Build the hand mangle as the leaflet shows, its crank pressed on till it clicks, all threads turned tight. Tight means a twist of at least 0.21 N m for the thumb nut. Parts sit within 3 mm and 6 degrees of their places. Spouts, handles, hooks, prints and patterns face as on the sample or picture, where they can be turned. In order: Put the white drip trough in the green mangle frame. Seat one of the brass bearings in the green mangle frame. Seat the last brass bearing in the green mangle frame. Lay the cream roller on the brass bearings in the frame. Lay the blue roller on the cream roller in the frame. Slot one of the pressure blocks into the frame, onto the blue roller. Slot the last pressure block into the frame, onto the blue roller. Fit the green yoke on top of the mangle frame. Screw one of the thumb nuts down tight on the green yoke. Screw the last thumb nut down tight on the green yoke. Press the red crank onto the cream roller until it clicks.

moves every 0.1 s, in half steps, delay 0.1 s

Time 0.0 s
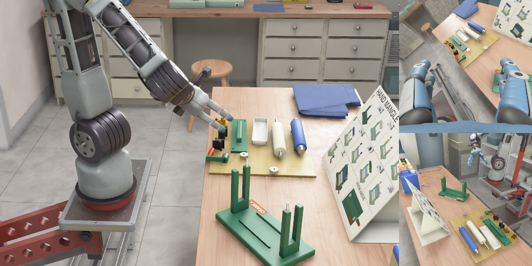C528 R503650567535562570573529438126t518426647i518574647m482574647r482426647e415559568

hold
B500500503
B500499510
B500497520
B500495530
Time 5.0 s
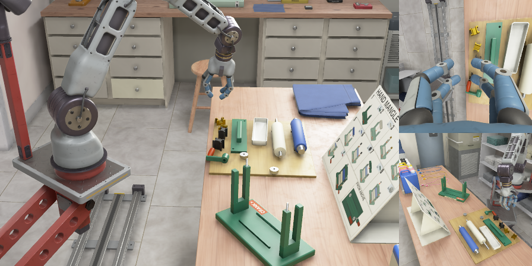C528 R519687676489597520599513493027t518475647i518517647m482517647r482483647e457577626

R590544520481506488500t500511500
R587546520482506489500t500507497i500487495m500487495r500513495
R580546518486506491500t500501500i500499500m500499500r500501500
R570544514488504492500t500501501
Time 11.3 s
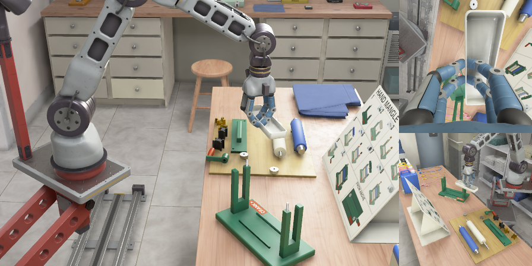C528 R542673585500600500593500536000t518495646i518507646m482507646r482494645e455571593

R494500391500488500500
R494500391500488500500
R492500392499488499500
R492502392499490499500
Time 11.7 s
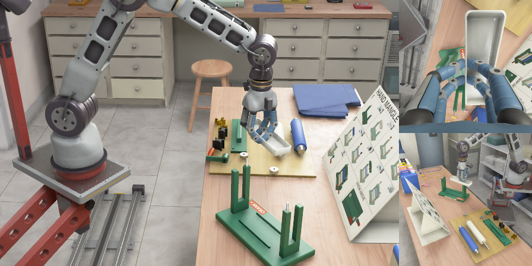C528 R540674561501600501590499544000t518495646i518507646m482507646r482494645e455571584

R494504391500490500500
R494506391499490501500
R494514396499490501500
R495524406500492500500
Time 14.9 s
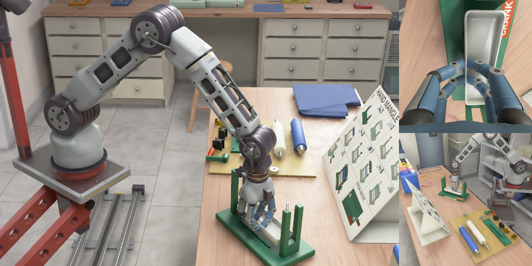C528 R537719530504600501584496554000t518495646i518507646m482507646r482494645e473592561

R499520501
R500518500
R500516500
R500512500
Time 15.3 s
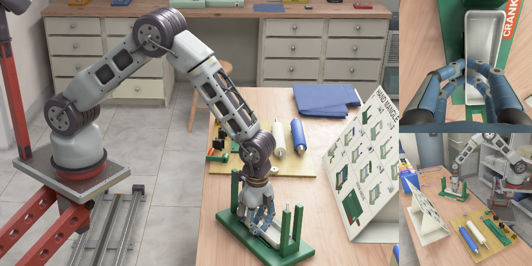C528 R537724530504600501584496554000t518495646i518507646m482507646r482494645e475594560

hold
R500504500
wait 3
Rt500510495i500483491m500484492r500514493
Rt500499500i500499500m500499500r500501500
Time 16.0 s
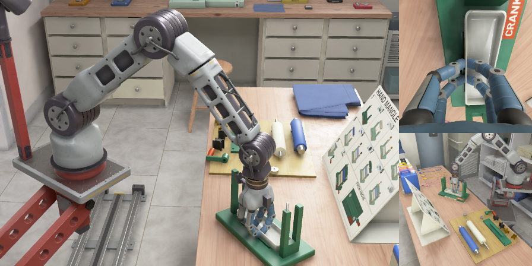C528 R537724530503600502584496554000t519495646i518507646m482507646r482494645e475594560

Ri500501500m500501500r500499500
Rt500499500
Rt500499500r500499500
Ri500500499m500500499
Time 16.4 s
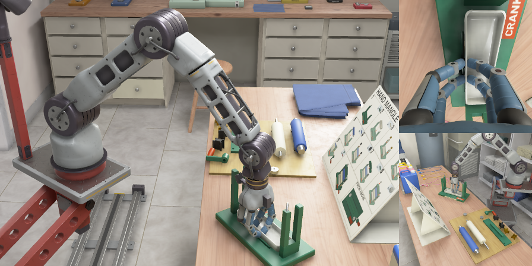C528 R537725530504600501584496554002t519492646i518510646m482509646r482493645e475594560

R500504500t500497499i500503499m500503499r500495500
Rt500496499
Rt500497500i500503500m500503500r500494501
Rt500499501i500501501m500501501
Rr500495502
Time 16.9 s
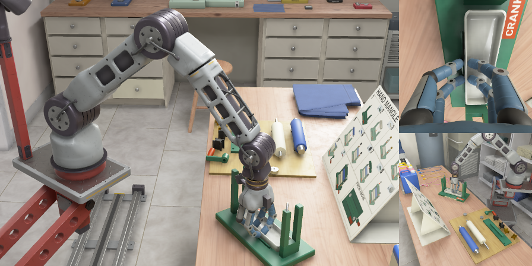C528 R537725530504600501584496554008t519489646i518513646m482512646r482490644e475594560

Rt500501500i500499500m500499500r500494502
Rr500494503
hold
Rr500494503
R497496500t500495500i500504500m500504500r500489503
R497482500t500491500i500507500m500508500r500483503
R500458500503502500500t500488501i500511501m500511501r500487501
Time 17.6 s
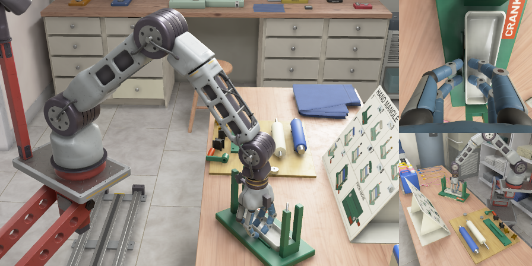C528 R537723530504600501584496554014t519485646i518515646m482514646r482481647e475593560

R500430503504504499500t500491501i500509501m500510501r500494500
R498408507506506497500r500499499
R498398513509510497500i500503500r500501499
R496398520510512499500t500499500
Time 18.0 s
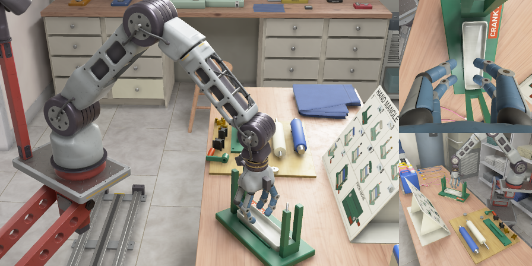C528 R537702532506600506587492549031t519476647i518524647m482524647r482475647e466584563

R496400531510512499500
R496406545511512498500
R492416559511512498500
R489432576513514499500
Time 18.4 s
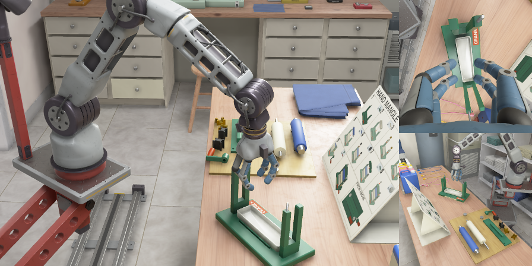C528 R536684541508599512590487541032t519476647i518524647m482524647r482476646e456575570

R486452590513514499500
R485472599513514499500
R487488603513514499500
R487498603514514500500
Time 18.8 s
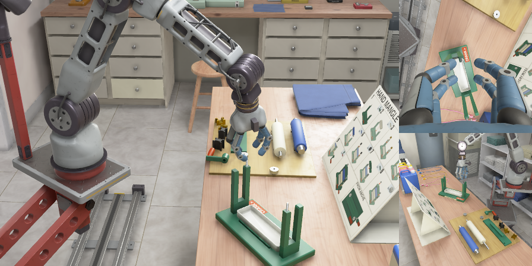C528 R533677563511597520594483529032t519476647i518524647m482524647r482476646e449569579

R485500604514516500500
R485502604516516499500
R484502606516514499500
R485502604514514500500
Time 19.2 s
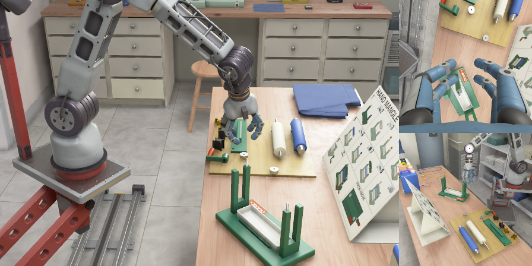C528 R530677586514595529597480516032t519476647i518524647m482524647r482476646e444566586

R486500606515514502500
R485500604517516501500
R485500604517516501500
R485500604515514502500
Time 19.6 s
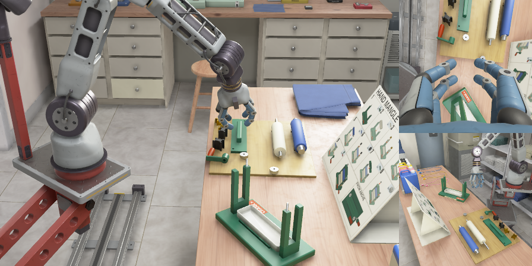C528 R528677609518591537598480503032t519476647i518524647m482524647r482476646e440564593

R485502604517514503500
R485500604517514503500
R485502604515514502500
R485502604515514502500
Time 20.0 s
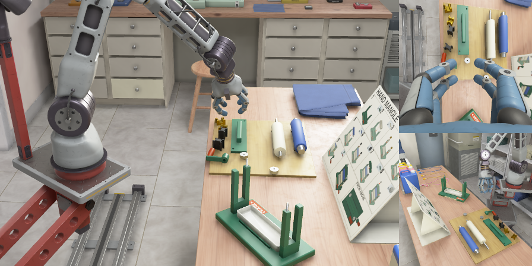C528 R525677633521587545598482490032t519476647i518524647m482524647r482476646e438563599

R485500604517512503500
R486502606517512503500
R485504604517512503500
R487512603517512503500
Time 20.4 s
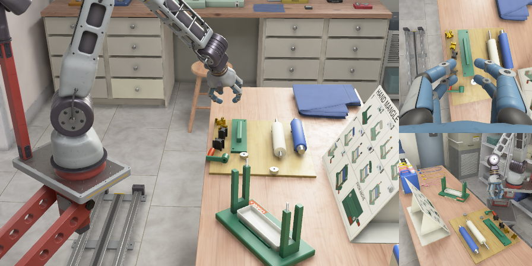C528 R522678659524581554596487477032t519476647i518524647m482524647r482476646e439564605

R487524600514512503500
R488542593514510503500
R490558583515510502500
R495576568514510503500
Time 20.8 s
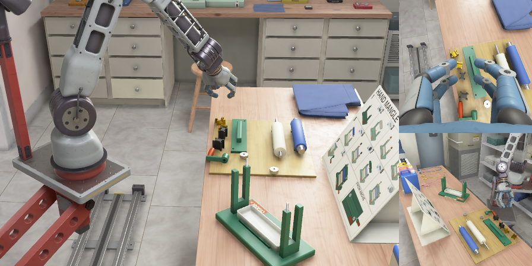C528 R519689678526576560594492468032t519476647i518524647m482524647r482476646e445568614

R497590549514510503500
R499596534514508503500
R499594520511508503500
R501578510510506502500
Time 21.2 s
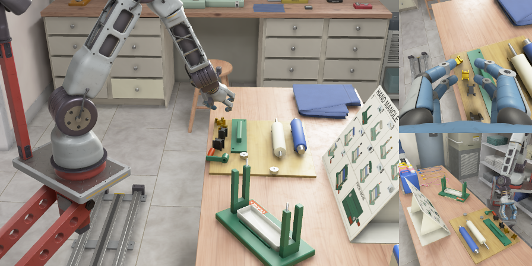C528 R519707685527572564593498463032t519476647i518524647m482524647r482476646e460578624

R503552503507504502500
R503528500
hold
R500502500
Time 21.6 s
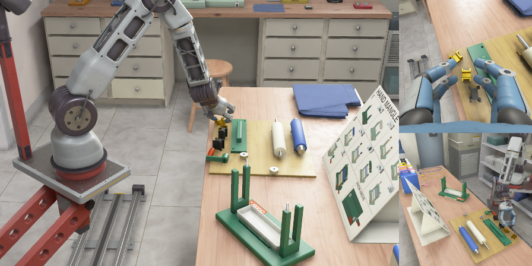C528 R519714685528570566592500461032t519476647i518524647m482524647r482476646e466584627

hold
hold
hold
R503512506
R504526510500502500500
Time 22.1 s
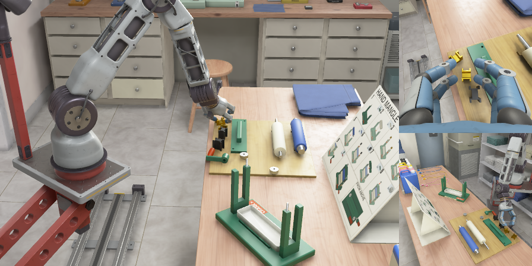C528 R519716686528570566592500461032t519476647i518524647m482524647r482476646e467584628

R507538513
R508542514
R507536513
R504522510
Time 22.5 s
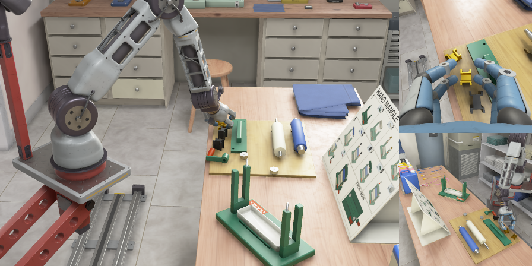C528 R521723689528570565592500460032t519476647i518524647m482524647r482476646e472591632

R503510506
hold
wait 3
Rm500488499r500512500
Rm500485497r500514498
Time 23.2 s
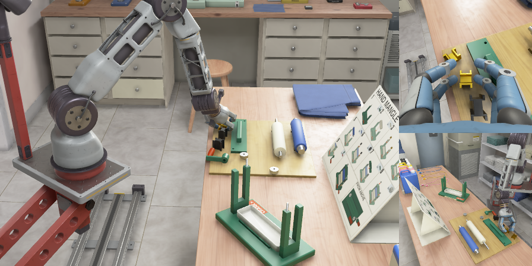C528 R521725689528570565592500460032t519476647i518524647m482522647r482477647e473592633

Rm500485497r500515497
Rm500485495r500515495
Rm500484494r500516494
Rm500484494r500516494
R500502500
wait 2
R500488500
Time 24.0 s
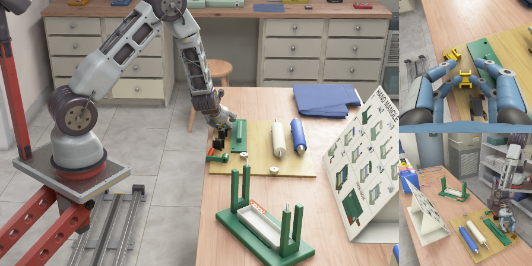C528 R521725689528570565592500460032t519476647i518524647m482514646r482485646e473592633

R499468499
R499440487500502500500
R502422470500506500500
R505420446500510500500
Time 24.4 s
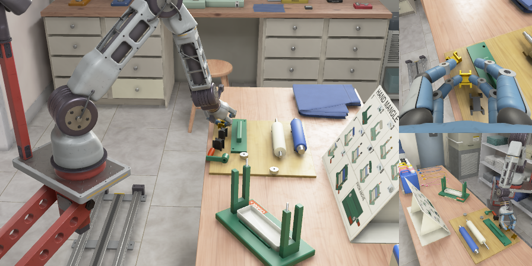C528 R521713686530570565591500459032t519476647i518524647m482514646r482485646e466583627

R505430424500510500500
R506442410500512500500
R508454403500514500500
R508466400500514500500
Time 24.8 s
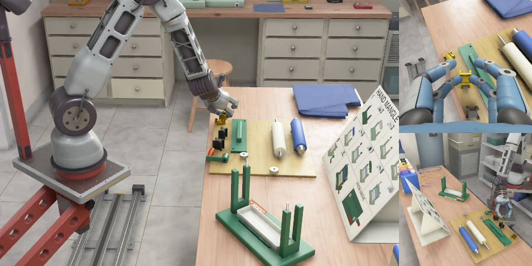C528 R522700667536570562587500450032t519476647i518524647m482514646r482485646e456573614

R506472396500514500500
R508474394500514500500
R508474394500514500500
R508474394500514500500
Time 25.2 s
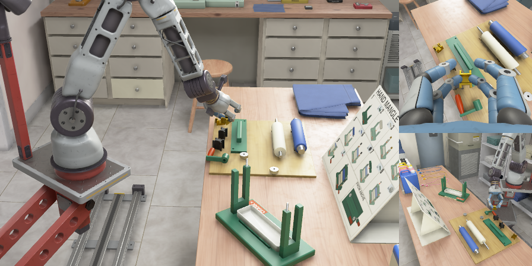C528 R524695647542570559582500442032t519476647i518524647m482514646r482485646e450568602

R506474396499516501500
R509476396499516501500
R509474396500516500500
R508474394500516500500
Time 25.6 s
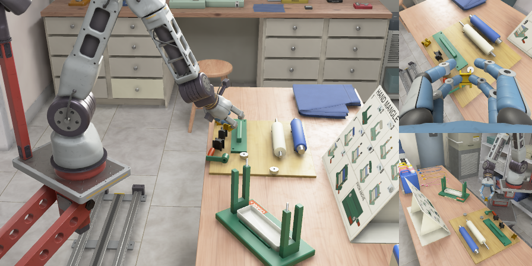C528 R525688621549569553574500432032t519476647i518524647m482514646r482485646e443565592

R506474396499516499500
R509474396497516500500
R509474396499516501500
R508476394500514500500
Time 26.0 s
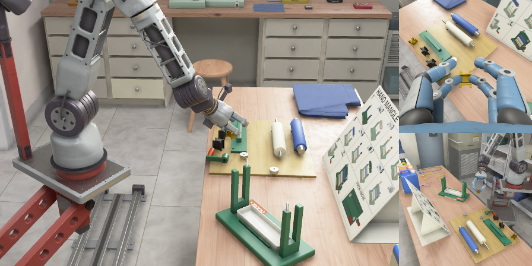C528 R527683601554570547566500425032t519476647i518524647m482514646r482485646e438563585

R508474394500514500500
R509474396500514500500
R509476396500512500500
R508482400499512501500
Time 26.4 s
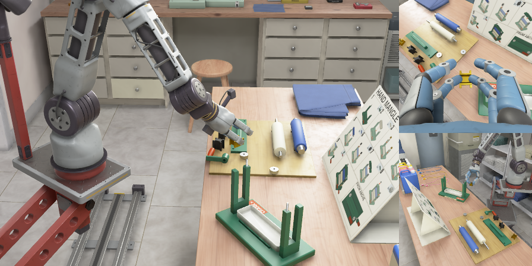C528 R528678577559569542558500419032t519476647i518524647m482514646r482485646e435563579

R507486411499510501500
R506496437500508500500
R504506461
R501506483499502499500
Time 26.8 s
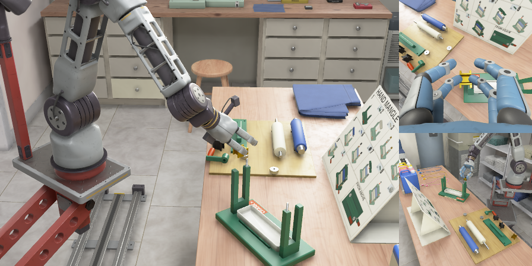C528 R529676560561569538553501415032t519476647i518524647m482514646r482485646e436565573

R500502494
hold
hold
hold
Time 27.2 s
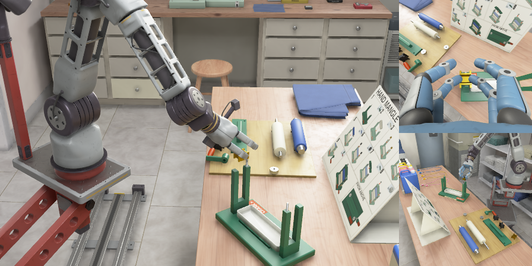C528 R529677559562569537552500415032t519476647i518524647m482514646r482485646e436565573

R500512500499500501500
R499526499
R499538499
R499546499
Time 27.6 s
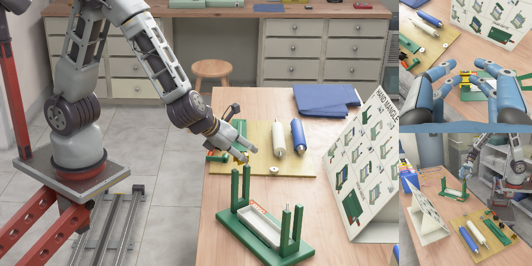C528 R529682559561570537552499415032t519476647i518524647m482514646r482485646e439566571

R500550500
R500550500
R500550500
R500550500
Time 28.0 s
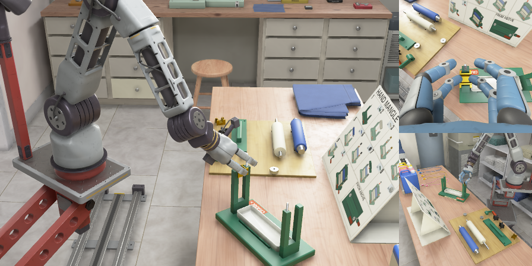C528 R529694559561570537552500415032t519476647i518524647m482514646r482486646e446571566

R500550500
R500550500
R500550500
R500548500
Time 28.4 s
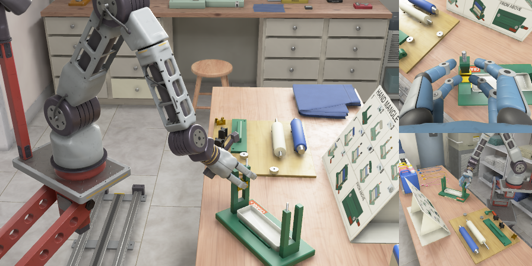C528 R529705559561570537553500415032t519476647i518524647m482514646r482486646e453576561

R500540500
R500530500
R500522500
R500516500
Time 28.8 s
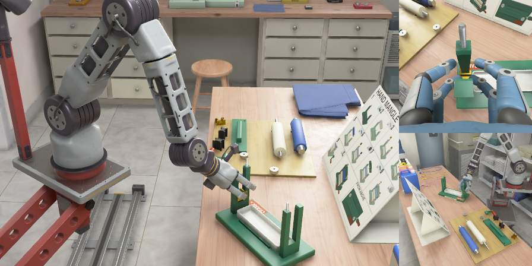C528 R529711559561570537553500415032t519476647i518524647m482514646r482486646e458581558

R500510500
hold
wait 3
Rm500511500r500489500
Rm500509498r500491498
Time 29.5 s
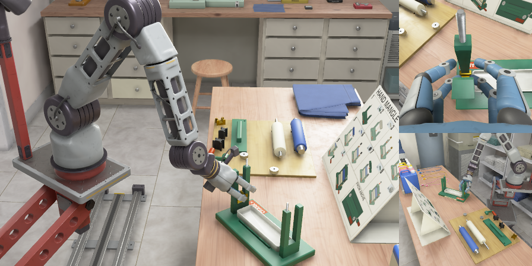C528 R529712559561570537553500415032t519476647i518524647m482514646r482485646e459581558

Rm500508498r500492498
Rm500510499r500490499
Rm500505501r500496501
Rm500502502r500498502
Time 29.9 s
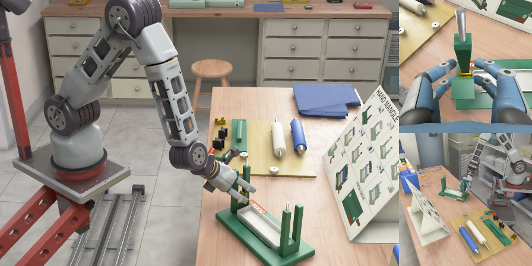C528 R529712559561570537553500415032t519476647i518524647m482525645r482474645e459582557

Rm500499502r500501502
Rr500502501
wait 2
R493488496
R486472491
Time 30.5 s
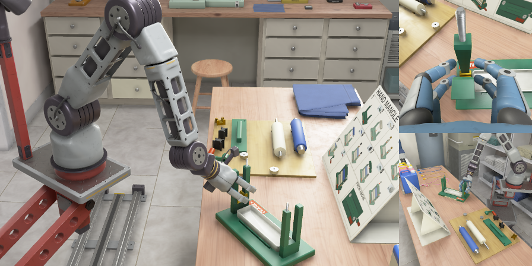C528 R529711558561570537552500415032t519476647i518524647m482525646r482475646e458581558

R474450484
R464430482
R457414489499502501500
R456412508496504504500
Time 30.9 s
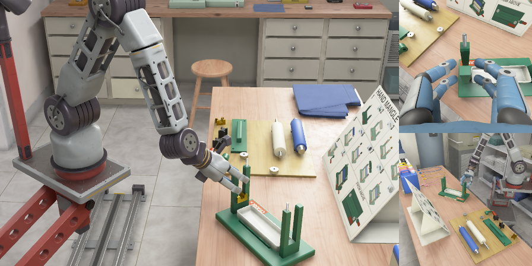C528 R520695555561571536551499414032t519476647i518524647m482525646r482476646e445571563

R462426544494506505500
R470446577491504508500
R482468598491500511500
R489482606492498512500
